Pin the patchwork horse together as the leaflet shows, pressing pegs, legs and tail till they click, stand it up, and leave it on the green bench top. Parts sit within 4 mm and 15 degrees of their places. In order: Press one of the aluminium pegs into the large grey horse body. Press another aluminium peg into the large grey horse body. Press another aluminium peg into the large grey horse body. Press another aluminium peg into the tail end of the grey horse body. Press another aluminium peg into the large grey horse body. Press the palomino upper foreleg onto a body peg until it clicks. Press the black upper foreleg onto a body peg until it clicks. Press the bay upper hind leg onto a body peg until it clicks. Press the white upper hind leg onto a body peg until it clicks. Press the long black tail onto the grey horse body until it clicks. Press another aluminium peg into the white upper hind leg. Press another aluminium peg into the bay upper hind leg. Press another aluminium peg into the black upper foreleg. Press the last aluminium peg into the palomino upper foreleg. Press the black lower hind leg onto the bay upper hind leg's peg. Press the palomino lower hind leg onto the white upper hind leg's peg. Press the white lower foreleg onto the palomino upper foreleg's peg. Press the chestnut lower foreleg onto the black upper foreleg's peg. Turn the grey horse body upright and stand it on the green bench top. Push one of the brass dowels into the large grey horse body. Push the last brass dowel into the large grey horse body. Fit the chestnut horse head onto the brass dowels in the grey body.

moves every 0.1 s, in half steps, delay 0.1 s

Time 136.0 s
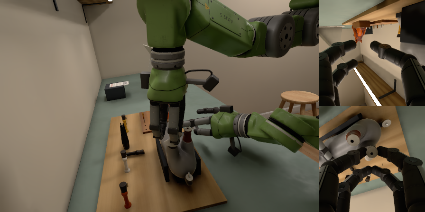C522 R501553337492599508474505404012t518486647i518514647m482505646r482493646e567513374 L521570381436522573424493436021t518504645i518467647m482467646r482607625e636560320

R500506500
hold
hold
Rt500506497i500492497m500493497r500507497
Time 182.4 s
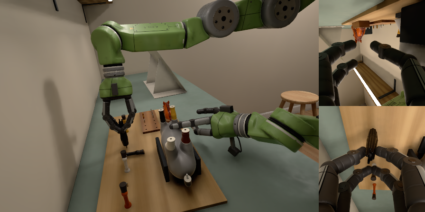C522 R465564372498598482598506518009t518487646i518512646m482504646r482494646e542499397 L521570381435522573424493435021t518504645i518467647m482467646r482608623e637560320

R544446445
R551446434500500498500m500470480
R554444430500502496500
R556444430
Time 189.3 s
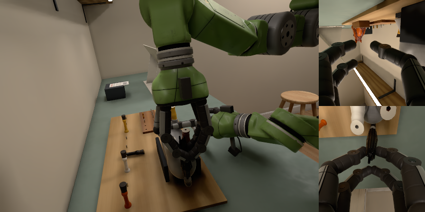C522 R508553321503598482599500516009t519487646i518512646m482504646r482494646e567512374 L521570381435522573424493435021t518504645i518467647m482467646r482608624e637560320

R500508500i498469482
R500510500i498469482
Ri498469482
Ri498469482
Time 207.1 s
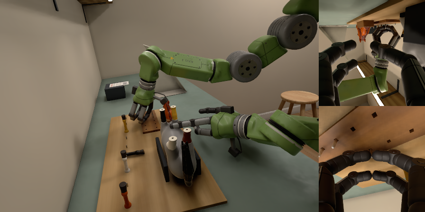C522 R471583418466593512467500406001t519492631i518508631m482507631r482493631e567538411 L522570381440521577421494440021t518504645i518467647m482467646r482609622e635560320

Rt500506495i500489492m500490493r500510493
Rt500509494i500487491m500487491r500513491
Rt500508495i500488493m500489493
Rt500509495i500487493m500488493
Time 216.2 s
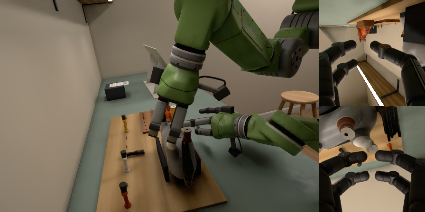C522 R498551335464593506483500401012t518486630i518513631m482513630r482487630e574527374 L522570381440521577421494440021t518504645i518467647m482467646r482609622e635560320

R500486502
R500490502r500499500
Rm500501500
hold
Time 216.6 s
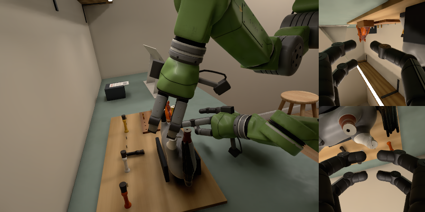C522 R498549335465593506483500401014t518485630i518515631m482515631r482485630e574525374 L522570381440521577421494440021t518504645i518467647m482467646r482609622e635560320

hold
R500498500
R500492502
R500478502
R502470502500500498500
R506474500499500492500
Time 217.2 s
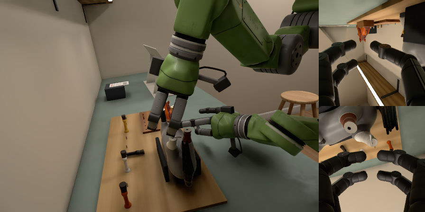C522 R498547335465593506483500401014t518485630i518515631m482516630r482485630e573524373 L522570381440521577421494440021t518504645i518467647m482467646r482609622e635560320

R512486499497500484500
R518498497496500476500
R524508496494498471500e488460505 Le498500498
R528512496495498467500e489456509 Le498500500
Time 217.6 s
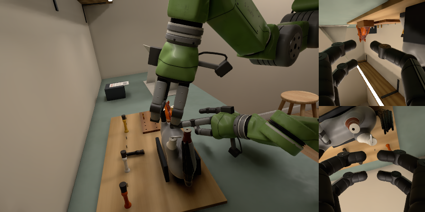C522 R501543334475597505483500401014t518485630i518515631m482516630r482485630e571518373 L522570381440521577421494440021t518504645i518467647m482467646r482609622e635560320

R528512498495500467500e487458507 Le500502500
R522512498494500473500e487464507 Le502502500
R518510497496500478500e490472505
R514508499497500484500e492478503 Le500496500
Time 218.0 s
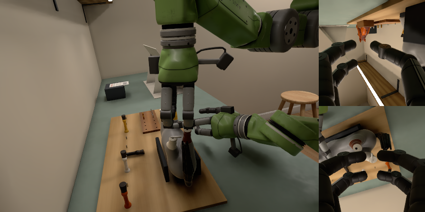C522 R507546333497600500484500401014t518485630i518515631m482516630r482485630e569510374 L522570381440521577421494440021t518504645i518467647m482467646r482609622e635560320

R508504499497500488500e494486502
R504502500e496488502 Le500504500
R502502502500500496500
hold
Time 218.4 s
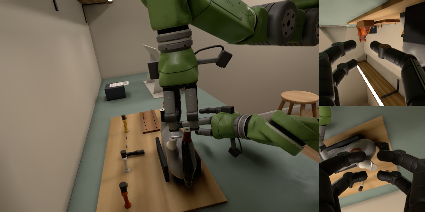C522 R510547333506600499484500401014t518485630i518515631m482516630r482485630e567505375 L522570381440521577421494440021t518504645i518467647m482467646r482609622e635560320

R500500500
hold
hold
R500514502500498500500
R500526502500496500500e504510502
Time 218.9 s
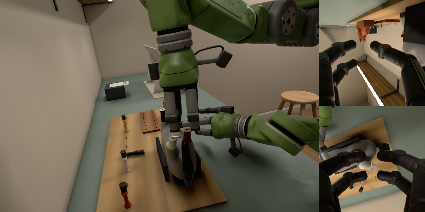C522 R510547333507600499484500401014t518485630i518515631m482516630r482485630e567505375 L522570381440521577421494440021t518504645i518467647m482467646r482609622e635560320

R500530502e504510504
R500522500498498500500e502512502
R500518500e502512502
R500510502
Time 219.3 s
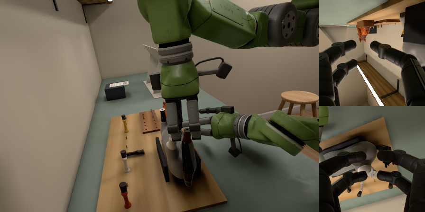C522 R511552333507600499486500401014t518485630i518515631m482516630r482485630e568508375 L522570381440521577421494440021t518504645i518467647m482467646r482609622e635559320

hold
hold
R498500500
hold
hold
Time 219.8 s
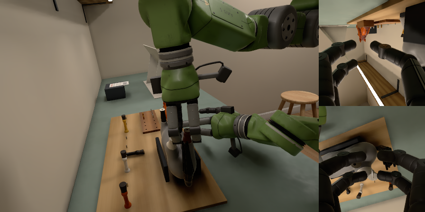C522 R511554333507600499487500401014t518485630i518515631m482516630r482485630e568509376 L522570381440521577421494440021t518504645i518467647m482467646r482609622e635560320

hold
R500502500
R500504500
R500506500
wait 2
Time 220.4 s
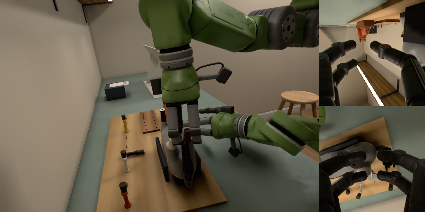C522 R511554333507600499487500401014t518485630i518515631m482516630r482485630e568509376 L522570381440521577421494440021t518504645i518467647m482467646r482609622e635560320

R500502502
hold
Rt500503500i500497500m500497500r500502500
Rt500505500i500495500m500495500r500505500
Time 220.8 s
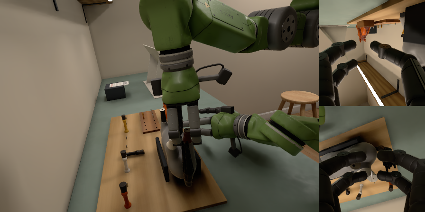C522 R511555333507600499487500401014t518485630i518515631m482516630r482485630e568509376 L522570381440521577421494440021t518504645i518467647m482467646r482609622e635560320

hold
Rt501504500i500495500m500495500r500505500
Rt501503500i500495500m500495500r500505500
Rt500503500i500495500m500495500r500505500
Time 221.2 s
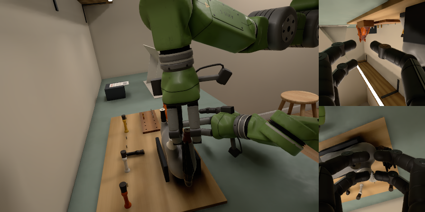C522 R511555333507600499487500401004t518490630i518510631m482510631r482490630e568509376 L522570381440521577421494440021t518504645i518467647m482467646r482609622e635560320

Rt500503500i500495500m500495500r500505500 Lr500498502
Rt500504500m500496500r500504500
Rt500499500i500499499m500498499r500501499
Rt500500498i500497497m500497497r500503497
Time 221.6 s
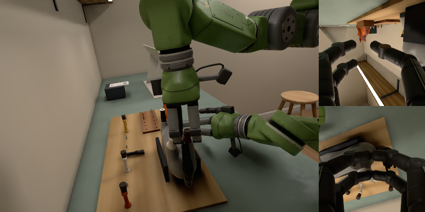C522 R511554333507600499487500401000t519493631i518506631m482507632r482493632e568509376 L522570381440521577421494440021t518504645i518467647m482467646r482609622e635560320

Rt500500498i500497497
Rt500502498i500496497m500495497r500505497
Rt500501500i500497499m500496498r500504498
Ri500498499
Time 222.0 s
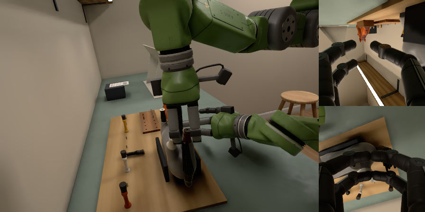C522 R511555333507600499487500401000t519492629i518505630m482507631r482492631e568509376 L522570381440521577421494440021t518504645i518467647m482467646r482609622e635560320

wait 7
R498494500
R498490500
R500486502
R500484502
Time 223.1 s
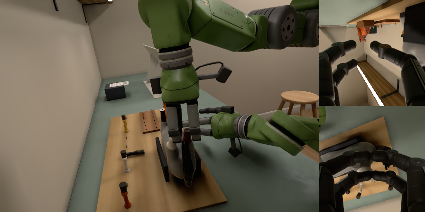C522 R510554333507600499486500401000t519492630i518505630m482507631r482492631e568508375 L522570381440521577421494440021t518504645i518467647m482467646r482609622e635560320

R498482502
R498478500
R498474502
R498472502
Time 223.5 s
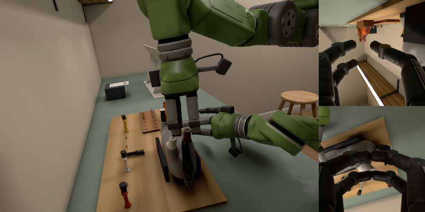C522 R510550333507600499486500401000t519492630i518505630m482507631r482492631e568506375 L522570381440521577421494440021t518504645i518467647m482467646r482609622e635560320

R498482502
R498494500
hold
hold
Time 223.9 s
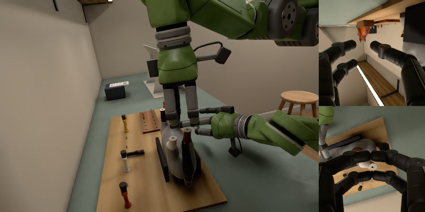C522 R510546333507600499486500401000t519492630i518505630m482507631r482492631e567503375 L522570381440521577421494440021t518504645i518467647m482467646r482609622e635560320

R500486502500498500500
R500474504500492502500
R500476506498476504500
R499488508496462506500
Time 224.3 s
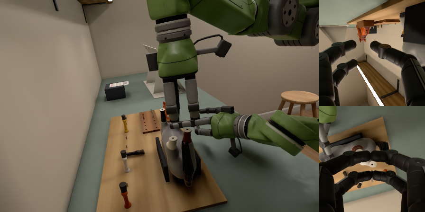C522 R510542333506600499491499400000t519492630i518505630m482507631r482492631e567501375 L522570381440521577421494440021t518504645i518467647m482467646r482609622e636560320

R499492512493452507500
R499494514493446507500
R499492514493442507500
R499492512493442507500
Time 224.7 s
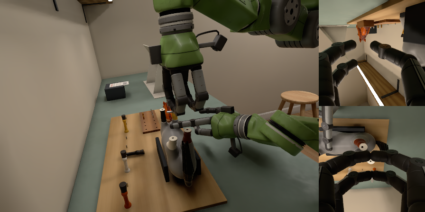C522 R510540335502600495528495404000t519492630i518505630m482507631r482492631e570500378 L522570381440521577421494440021t518504645i518467647m482467646r482609622e635560320

R499492512493444509500
R499492514493444509500e515494519 Le500502500
R499492514493442507500
R499494514493442507500
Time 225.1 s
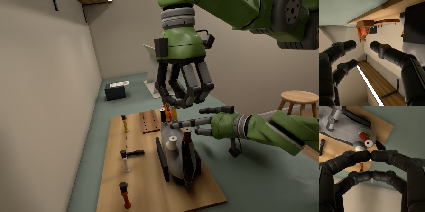C522 R510538338498599490566494425000t519492630i518505630m482507631r482492631e573500382 L522570381440521577421494440021t518504645i518467647m482467646r482609622e635560320

R497492514493444509500e507506515
R499492514493444509500e507506515
R499492512493444507500e505504512
R499492512495444508500e499504510 Le500498500
